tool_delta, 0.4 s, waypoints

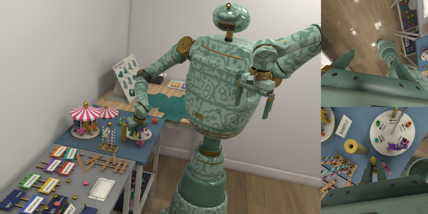R -57 867 1493, -18 93 33, 88 0 48, 13. L 377 446 1021, 0 100 0, -65 0 76, 110. Base. Camera 948, 4 42 91, 99 -11 0

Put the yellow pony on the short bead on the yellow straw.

R550514484481500546495 L500500500 B500500500
